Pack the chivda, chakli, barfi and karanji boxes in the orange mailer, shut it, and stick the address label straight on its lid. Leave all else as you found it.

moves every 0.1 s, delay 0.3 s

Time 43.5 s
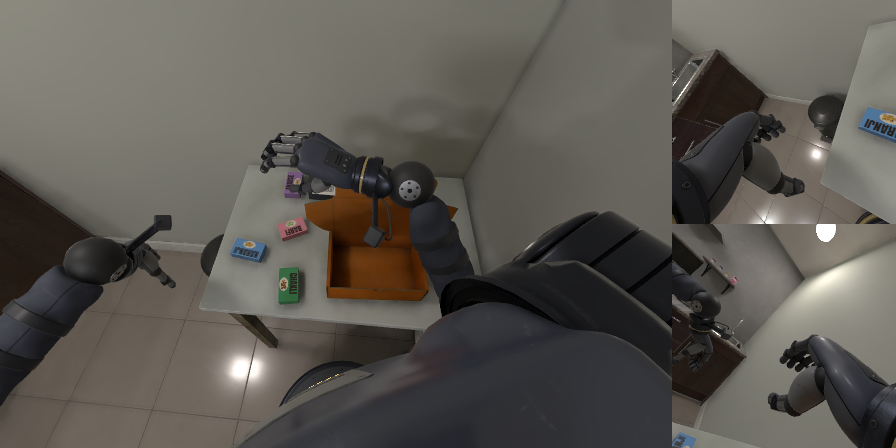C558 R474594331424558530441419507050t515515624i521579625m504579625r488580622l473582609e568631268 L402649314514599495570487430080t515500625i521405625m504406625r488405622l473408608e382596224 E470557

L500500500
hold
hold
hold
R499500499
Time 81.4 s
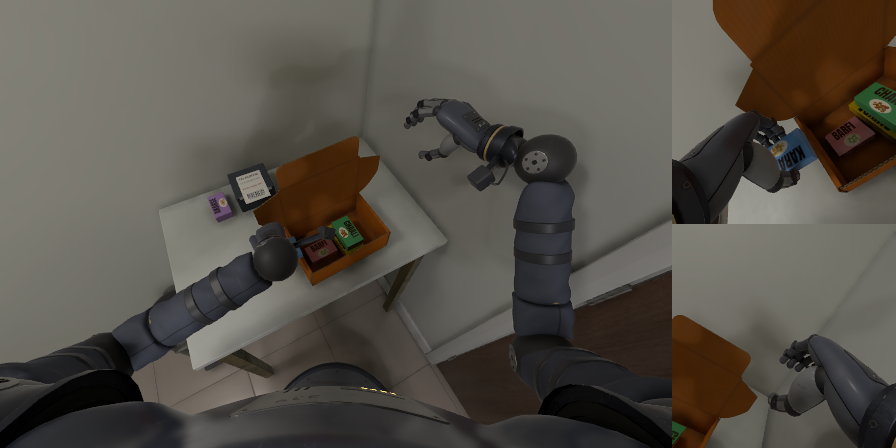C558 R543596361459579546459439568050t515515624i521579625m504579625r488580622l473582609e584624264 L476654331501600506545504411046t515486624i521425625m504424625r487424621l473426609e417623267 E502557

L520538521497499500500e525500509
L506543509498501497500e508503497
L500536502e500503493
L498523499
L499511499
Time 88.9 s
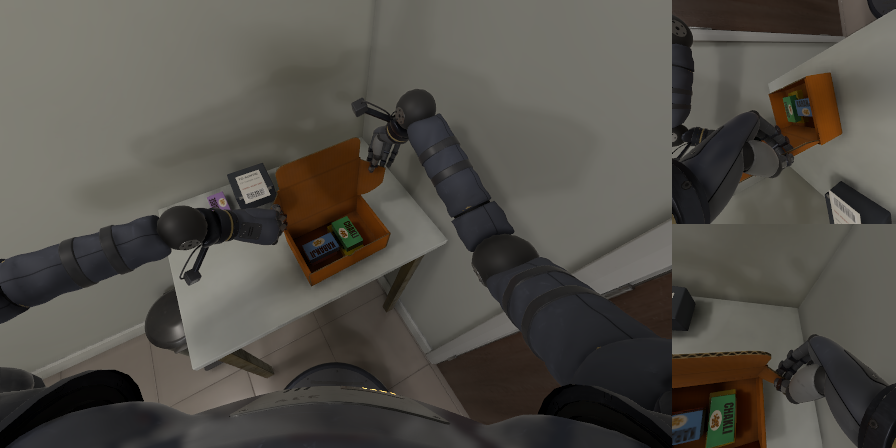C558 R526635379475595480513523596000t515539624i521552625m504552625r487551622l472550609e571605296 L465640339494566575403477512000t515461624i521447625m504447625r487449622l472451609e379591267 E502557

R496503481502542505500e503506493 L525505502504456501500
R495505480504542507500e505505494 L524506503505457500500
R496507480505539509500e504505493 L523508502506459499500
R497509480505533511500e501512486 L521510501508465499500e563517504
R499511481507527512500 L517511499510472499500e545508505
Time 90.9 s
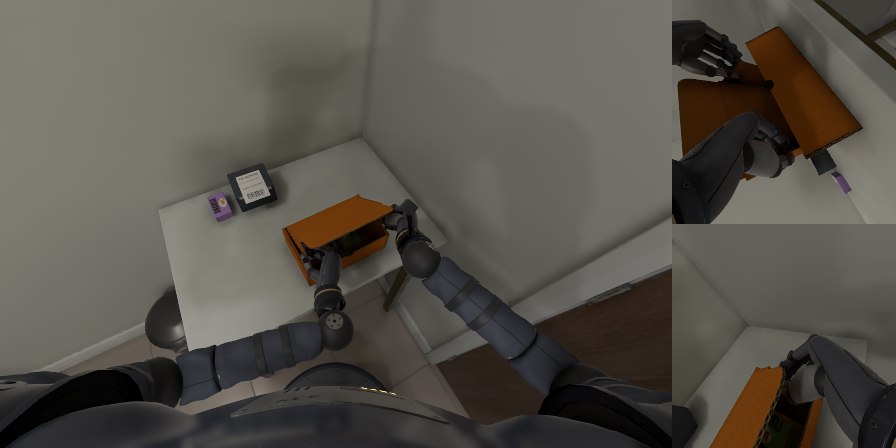C558 R531652355438553558574517565000t515538624i521552625m504552624r487551622l472550609e594623250 L483659329427527563433494426000t516461624i521447625m504448624r487449621l472451609e428630256 E502557

Rt502515495i500494498m500497499r501497499 Lt500485494i499507497m500503499
R500504501t500504499i500498500m500499500r500499500 Lt500496498i500502499m500501499
Rt500499500i500501500m500501500r500501500l500501500 L499500500t500501500i500499500m500499500r500499500l500499500
R500503500t500498500i500502500m500502500r500502500l500503500 Lt500502500i500498500m500498500r500497500l500497500
Rt500497500i500505500m500504500r500504500l500504500 L501500499t500502500i500496500m500496500r500496500l500496500
R501501498t500496500i500506500m500506500r500505500l500505500 L502499498t500503500i500495500m499494500r500494500l500495500
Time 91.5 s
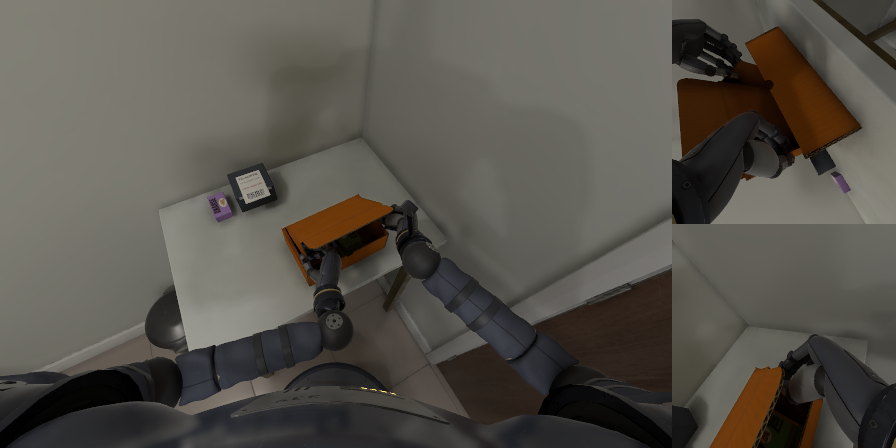C558 R531652355438553558574517565001t515537624i521552625m504552625r487551622l472550609e594623250 L483659329427528563434494426001t516463624i521446625m504448624r487449621l472451609e428630255 E502557

R503498496t500488500i500515500m500513500r500516500l500518500 L504498495t500512499i500487500m500487500r500487500l499483500
R506493492t500480500i500520500m500520500r500524500l500525500e510495496 L507496490t499512500m500487501l500485500
R508487486500499499500t500474500i500525500m500527500r500526499l500524501e516492494 L508494482499502498500t499509500i500491500r500490500l500489500
R512475475499497494500t500472500i500528500m500527500r500526499l499526498e526486491 L504491469496508491500t499503500r500494501l501493500
R513463467499494489500t500474500i500528500m500528500r500522501l499524494e532481492 L493489461493513483500
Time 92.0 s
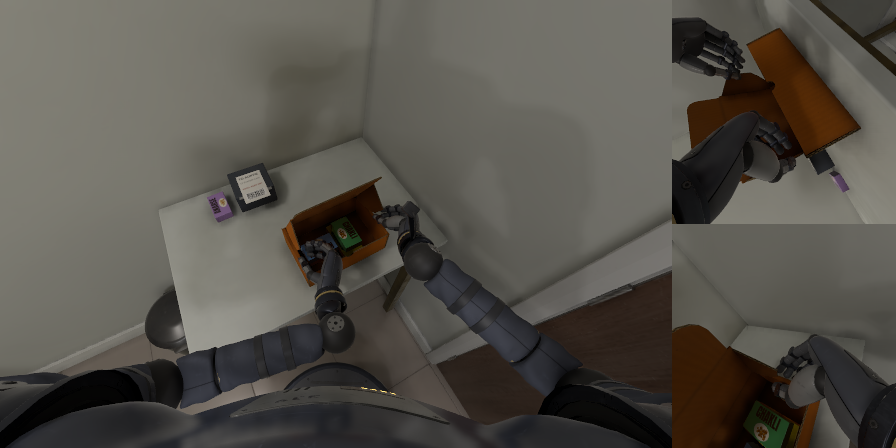C558 R532652353438554557574517565020t515529624i521563625m504563625r487562622l472563610e595623249 L484659327427528562434494425018t516470624i521437625m504438625r487439621l472439610e428630254 E502557

R505454468499493486500t500481499m500521500r500519500l501520493e526482502 L472490468488514478500r500498500
R495450475498492484500t500488498i500509499m500514500l501512494e513487515 L455493483484513476500e415457496
R485449486497491484500t500495499i500504499r500509499e500492530 L450493510481510477500
R477451495496489486500r500506499e488496543 L452492533478508479500
R472456503495486488500e480496552 L460491545479505482500
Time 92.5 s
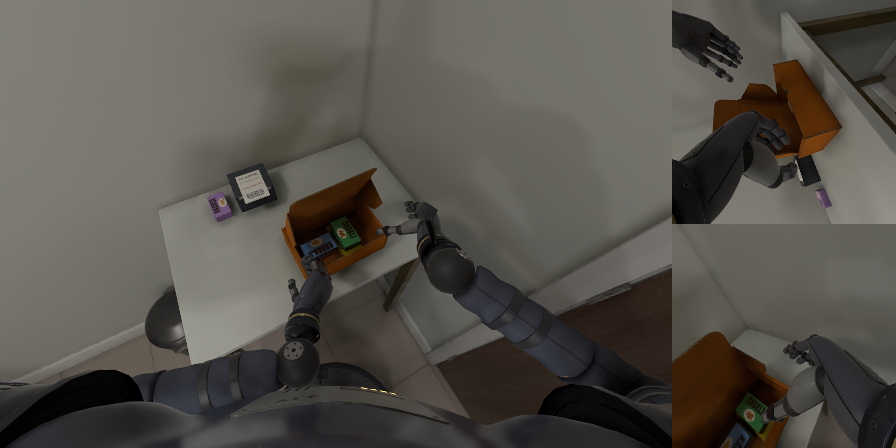C558 R536631338445567550570504572096t515490624i521602625m504604625r487601622l472602604e608614249 L476655311455559567419505441030t515476624i521431625m504431625r487431621l473429610e400620248 E502557

R469461508494484490500e476492557 L468491548481502484500
R469467511494483492500 L475493546482501485500
R471474512494482494500 L481495543483501487500
R473479512493482495500 L487497540484501488500
R475483512493481496500 L495500540484500489500e506478538
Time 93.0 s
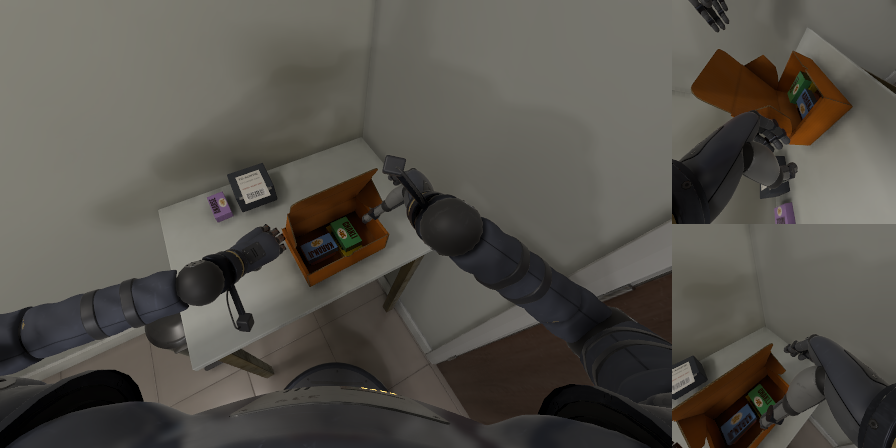C558 R522609338450582529549498587096t515488623i521604625m504606625r487607621l472605602e599610275 L458652332485590541417511445030t515476624i521431625m504431625r487431621l473429610e376591261 E502557

R475487512492478496500 L511504543482501490500e519488548
R475490512491475497500 L527506546481502493500e534504552
R477497512489473498500 L541510542482503496500
R480505510487472497500 L548515536482504498500
R483513507486473497500 L543526527483503501500
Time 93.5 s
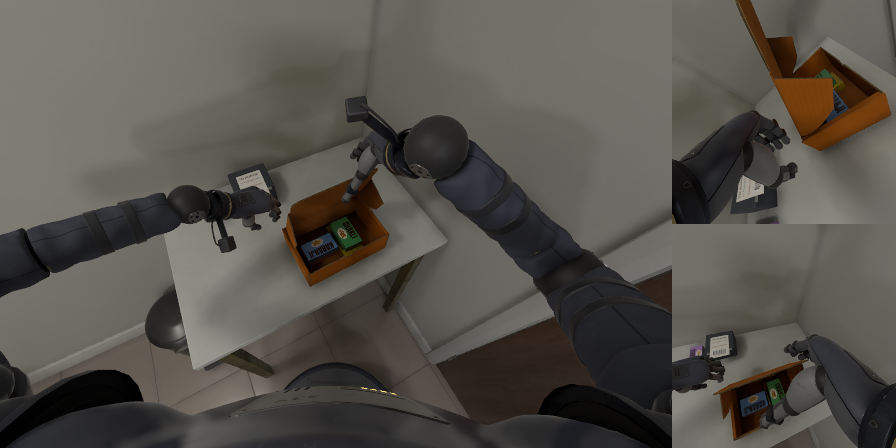C558 R507601343453588496511510599096t515488623i521604625m504606625r487607621l472605602e590601293 L460654354503599510418508444030t515476624i521431625m504431625r487431621l473429610e384584285 E502557

R485520505485475497500 L534534519485502503500
R486526503484476496500 L519526510490502502500
R485530501483475494500e471487517 L506510503
R485531500483475492500e467479520
R485529499484476491500e460478519
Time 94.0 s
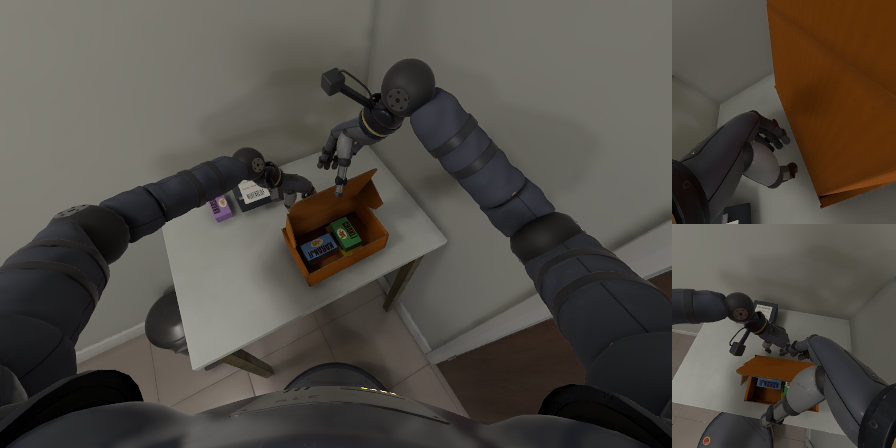C558 R498609345471583452464538585096t515488623i521604625m504606625r487607621l472605602e578594302 L480666366502598481414492449030t515476624i521431625m504431625r487431621l473429610e414592304 E502557

R491519499490484493500
R498507500496494497500
hold
hold
hold
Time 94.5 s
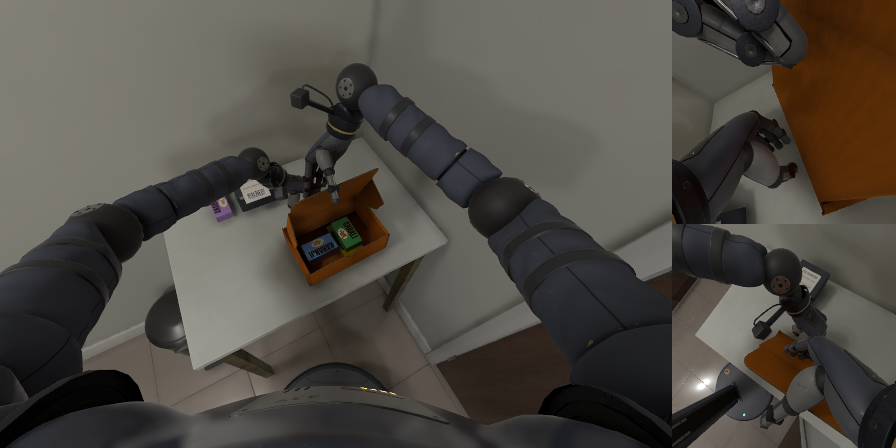C558 R494620344501569428445561557096t515488623i521604625m504606625r487607621l472605602e564585310 L481667366502598481415492449030t515476624i521431625m504431625r487431621l473429610e416592304 E502557

hold
hold
R499500500 L499501500
L499500500
hold
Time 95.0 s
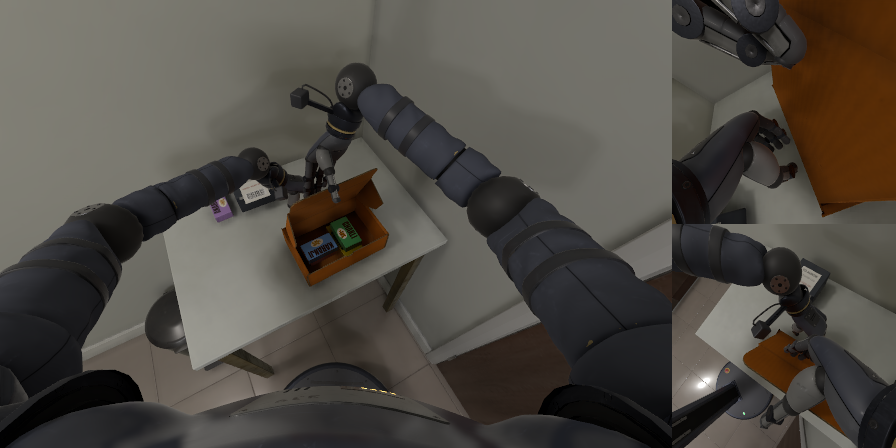C558 R494620345501570428445560558096t515488623i521604625m504606625r487607621l472605602e563585310 L480667366502598481415492449030t515476624i521431625m504431625r487431621l473429610e415592304 E502557

hold
hold
R495499506504500502500 L501500497
R491500512507500504500 L503500493
R492506512 L502500494
R496513507 L501500497
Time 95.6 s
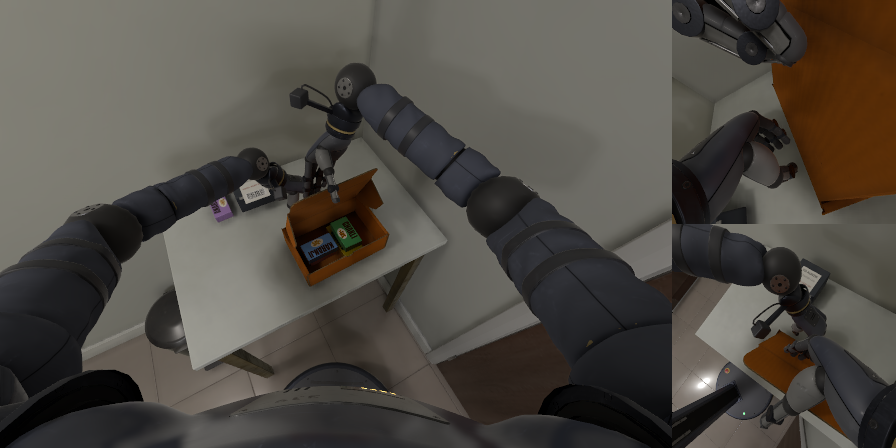C558 R494620345501570428445560558096t515488623i521604625m504606625r487607621l472605602e563585310 L480667367502598481415492449030t515476624i521431625m504431625r487431621l473429610e415592304 E502557

R500514499
R505513491
R509517485t499505502
R511520482502501501500t498507502 L501500499
R511523482508501505500t497510503
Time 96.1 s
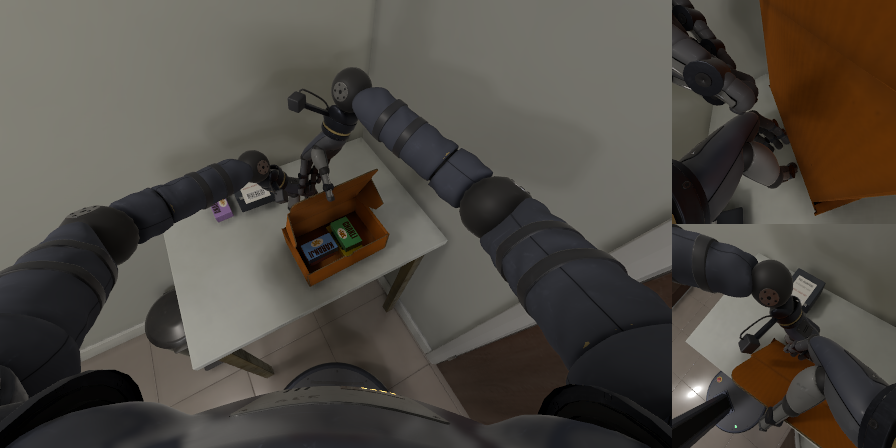C558 R491624348499574433443555561096t516483621i521604625m504606625r487607621l472605602e562587309 L481667365502598481415492449030t515476624i521431625m504431625r487431621l473429610e414593303 E502557

R511524482515500509500t497512504
R511525482520500511500t497514505 L501500500
R510528481520500511500t497514505m499498501
R510530482518499510500t497512503m498497501
R509530483514499508500r499497501
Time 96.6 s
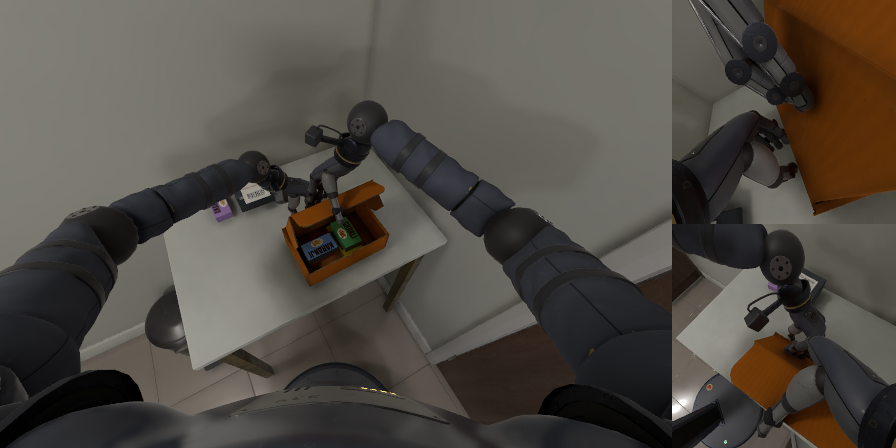C558 R496633341490584447439537570096t516482621i521605624m505608625r488608621l472605602e579600298 L481667364502598481415492449030t515476624i521431625m504431625r487431621l473429610e414593303 E502557

R506522489507500504500t497507502m498494502r499496502 Li500499501
R502511497m498494502
Ri499497501m498493502r500496502
Rm498493502r500495502 Li501499500
R501508501498499499500t498512504i500497501m499494502r500497501l500497502
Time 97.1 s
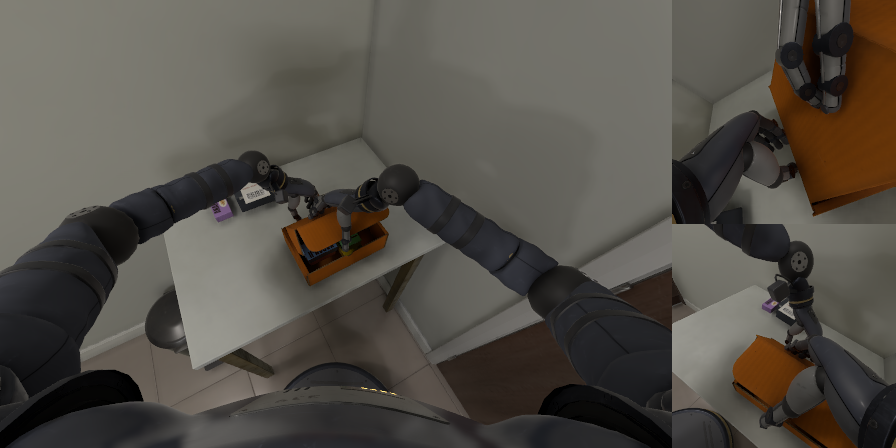C558 R498642336475593475436504577096t516486622i521607624m505610624r487609621l472605602e590609285 L480667365502598481415492448030t515476624i520431625m504431625r487431621l473429610e413593304 E502557

R502510500506499503500t499514504i500496501m500496501r500498500l500496502
R502512499514500508500t499514504i500497501r500499500 Li501499500
R502514499516500509500t499513504
R501514501514500508500r500499500 Li501499500
R499514503510500506500t500506502i499497501m499497500
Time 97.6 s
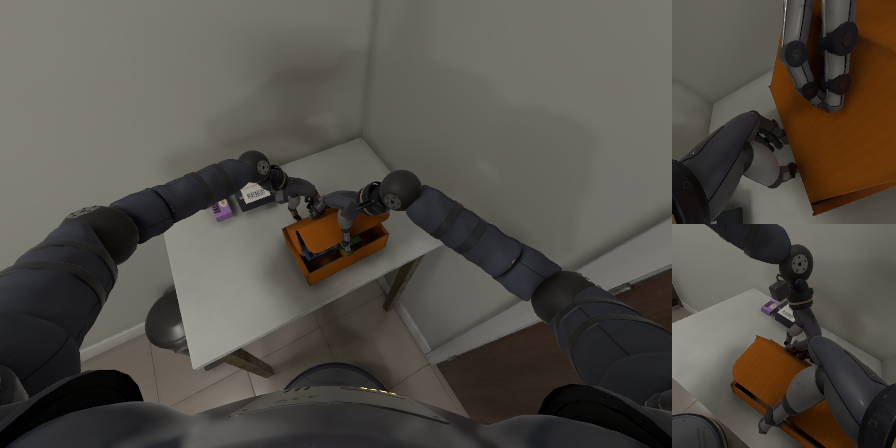C558 R498643336470594483436494576096t516484622i521605624m505607625r487607622l472601604e594611278 L481667365502598481415492448030t515476624i521431626m504431625r487431621l473429610e413593304 E502557

R498515505508500504500
R498515506506500502500t499507502i499493502m500495500r500499500l500498502
R498516506504500502500t499508502
R497516507500500500500t498510502i499492502r500499500
R496518507495500497500t499509502i500491502m500496501r500499500
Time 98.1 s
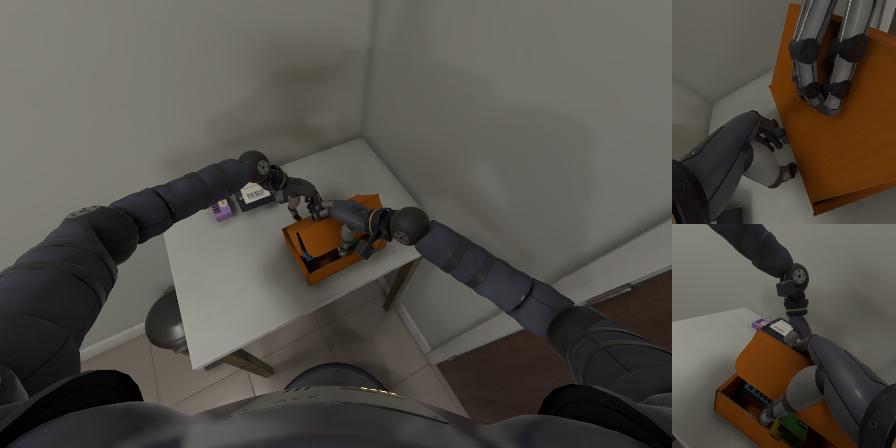C558 R498649337458591504438468572096t516492624i521603625m504604625r487605622l472601604e596615269 L481667364502598481415492449030t515476624i521431625m504431625r487431621l473429610e413593303 E502557

R496522507489500494500t499512502i500493501r500499500
R497525506483499492500t499514503i499492502r500498500l500501500
R498523503482498492500t499511502i499493502m500496500
R501518498485499492500t500504501i499493502m499494501
R503515495t499500500i499496501m499497501
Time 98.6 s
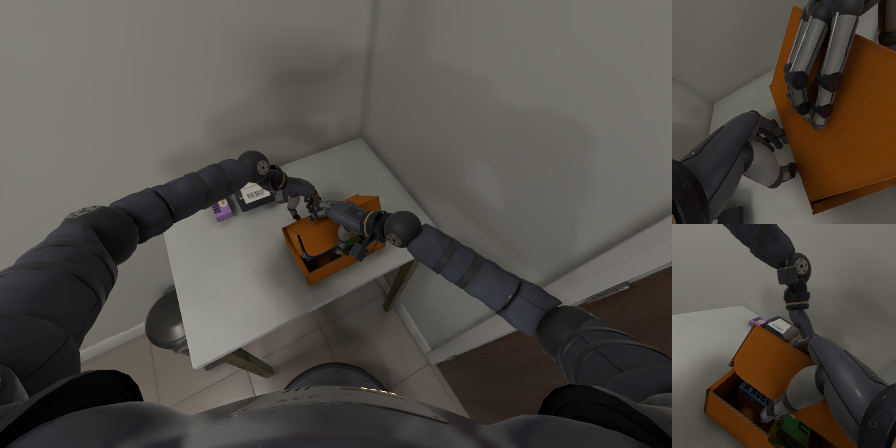C557 R496655341461592501438473574091t516496626i522601625m505602625r488604622l472597606e591615275 L480667365502598481415492448030t515476624i521430625m504431625r487431621l473429610e413593304 E502557

R503516496493499495500
Li501500500
R501514498
hold
R502514496495499496500
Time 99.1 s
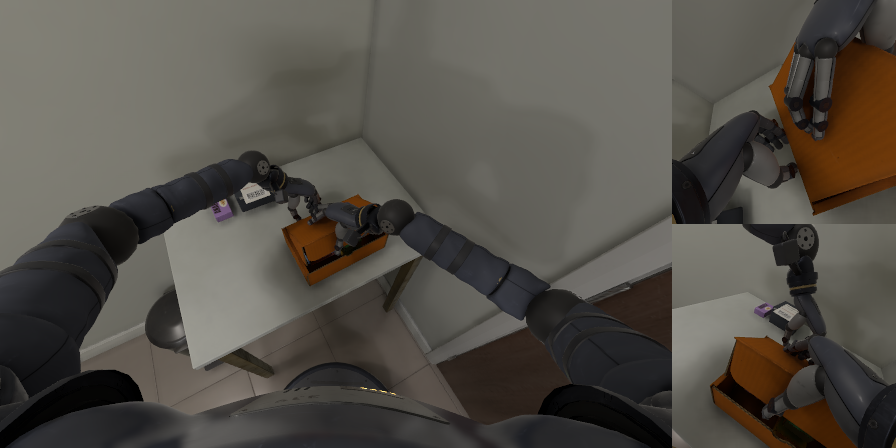C558 R496657341465593491437484576093t516497626i522603625m505605624r488606621l472597606e590614278 L480667365502598481415492448030t515476624i521430625m504431625r487431621l473429610e413593304 E502557

R503514494496499497500
R504513493497499497500
R504512492497499497500
hold
hold
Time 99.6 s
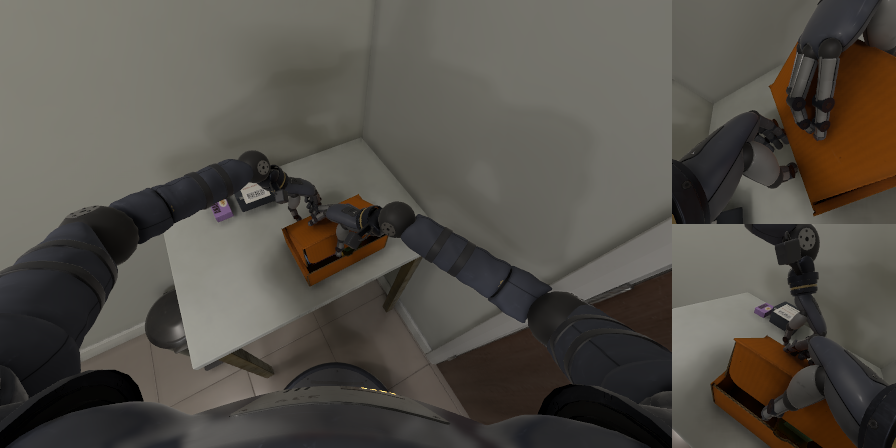C558 R496658340464593492437482576094t516496625i522604625m505606624r488606621l472597606e591615275 L481667365502598481415492448030t515476624i521431625m504431625r487431621l473429610e413593303 E502557

R502508496
hold
hold
R503510494
R504512492494500496500
R504511492 Li500499501
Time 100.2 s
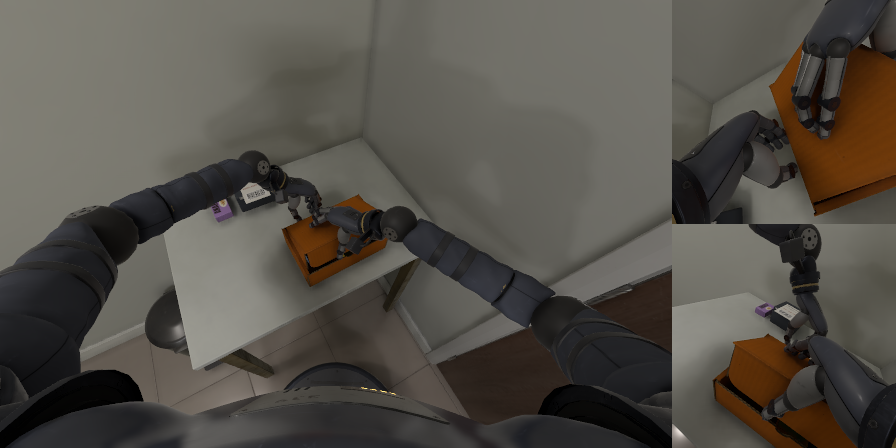C558 R497659339465593493437482575095t515496625i521604625m505608624r487608620l472597606e592615274 L481667364502598481415492449030t515476624i522431625m504431625r487431621l473429610e413593303 E502557

R503510494495499497500t500503501m499489502
hold
L500500500i499500500
Rt500504501i500495502m500492502r500495502 Lt500503500i499496500m500496500r500496500l500496500
R502510495494499494500t500501500i500498500m500497500r500498501 Li499495499
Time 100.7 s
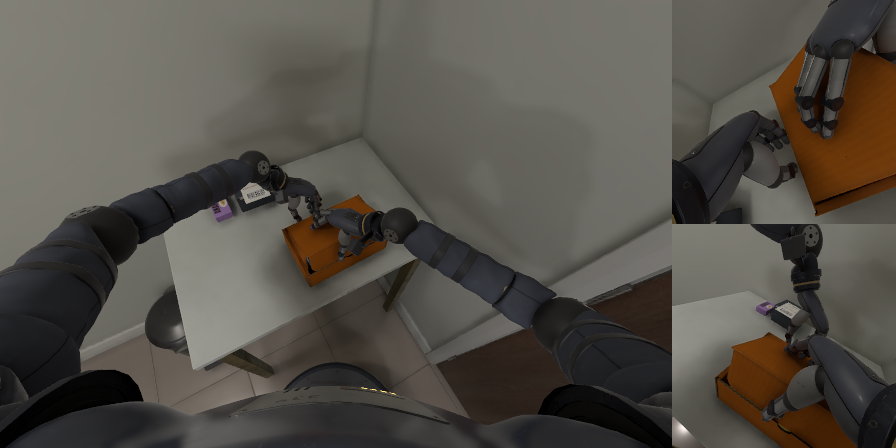C558 R497659338465593492437483576096t515494625i521605624m505609624r487609620l472597606e592615274 L481667364502598481415492449030t515476624i522431626m504431625r487431621l473429610e414593303 E502557

R502511496493499492500t500499500i500501500m500501500r500501500l500501500 L497499502500499500500i500496499
R501510497493499491500t500497499i500503499r500501500l500502499 L484490503502491499500i500499500
R500510497493499489500t500497499r500501500l500502499 L472483504504482497500
R499508498492500488500 L471488502506475496500
R497505500493500488500 L478497501508471495500
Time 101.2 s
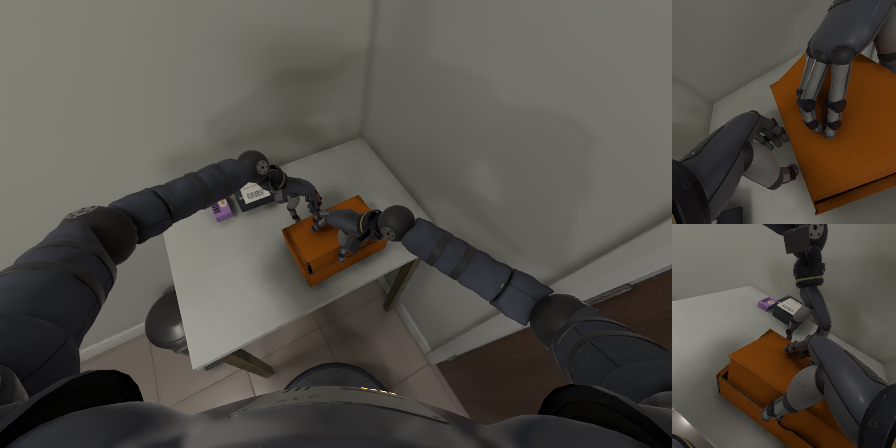C558 R497661337471595488435490576096t516494625i522606624m506612623r488611619l472598606e590615276 L478665365503598482418493444037t515479624i521426625m504427625r487427621l473425610e409592302 E502557

R498504499494499490500t500499500m499498501 L483502501509471494500
R499504499494499491500m499498501 L486503501510473494500
L485503501511474495500
R501508498m499497502 L482502502513473495500
R502501499497500497500 L480503503516473494500
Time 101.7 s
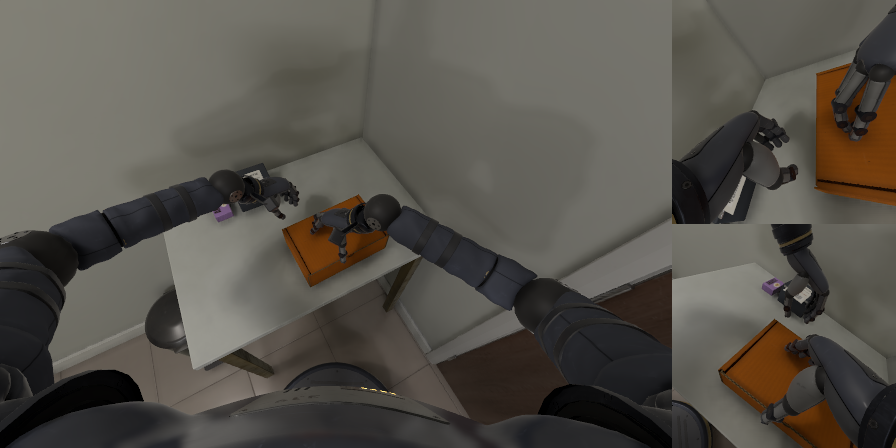C558 R497661337487597480435507576096t516491624i521607624m505611622r488612620l472599605e585613283 L467662366517598503455511411037t515479624i521427626m504427625r487427621l473425610e394594289 E502557

R504487501r499500500e503491509 L480505503518474494500
R509480511497497498500m499496502 L480506501519475494500
R517482524498491499500t500498500r500498501l500505497 L480506499520478495500
R522488530499487499500t500497499i500499500r500497501 L480507498519481495500
R522493530500487499500m500499500r500497501l500505497 L482507504517484496500
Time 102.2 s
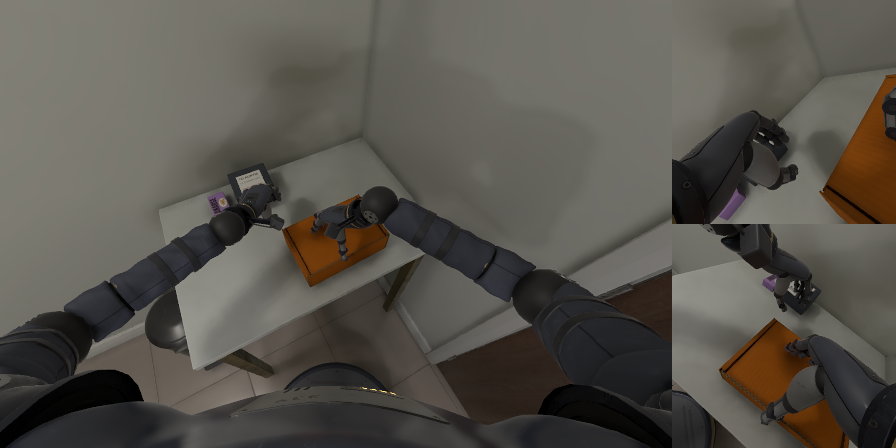C558 R500657339491597478434511574096t516491624i521607624m504609624r487611620l472599605e586609286 L457663368518589541503541409037t515479624i521427626m504427625r487427621l473425610e401616263 E502557

R520497528500489499500m500499500r500498501 L483507510514487497500e554523480
R519500527500490499500r500498501 L485507512513489497500e541513495
R522500532500488499500t499499500 L490505509509493498500e523506502
R527499539500485499500 L497501505505497499500
R522498531500487499500m500499501
